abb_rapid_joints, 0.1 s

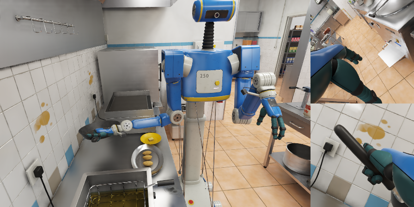R joints -1 -10 77 102 25 -13 -9, 235 -703 222, 40 -59 -70, -1 -77 64, 0, tips 55 102 76, 21 40 75, 6 35 67. L joints 16 -4 -8 136 -9 -115 6, 468 139 401, 0 0 -100, -100 0 0, 96, tips 15 12 123, 21 -106 124, 4 -106 125. Torso joints 848. Base. Camera 1085 -393 793, -93 6 -37, 8 100 -2
T_ROB_R: MoveAbsJ [-0.7,-10.4,77.1,102.2,25.0,-13.1,-8.7], vmax, fine, tool0;
T_ROB_R: g_MoveTo 0.0;
T_ROB_R: Set_thumb [54.7,102.2,75.7];
T_ROB_R: Set_index [21.4,40.2,75.4];
T_ROB_R: Set_middle [5.9,35.2,67.1];
T_ROB_L: MoveAbsJ [16.4,-3.6,-7.9,135.9,-9.4,-115.2,6.3], vmax, fine, tool0;
T_ROB_L: g_MoveTo 96.0;
T_ROB_L: Set_thumb [15.2,12.0,123.1];
T_ROB_L: Set_index [21.2,-105.7,124.2];
T_ROB_L: Set_middle [4.1,-106.2,125.3];
Set_torso [847.7];
Set_base [0.0,0.0,0.0];

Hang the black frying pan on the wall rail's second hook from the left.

T_ROB_R: MoveAbsJ [16.0,-10.3,91.3,111.4,6.2,-23.1,-5.7], vmax, fine, tool0;
T_ROB_R: Set_thumb [64.5,95.4,80.5];
T_ROB_R: Set_index [21.4,40.4,70.6];
T_ROB_R: Set_middle [4.9,39.8,60.1];
T_ROB_L: MoveAbsJ [16.3,-3.6,-7.8,136.1,-9.4,-115.4,6.2], vmax, fine, tool0;
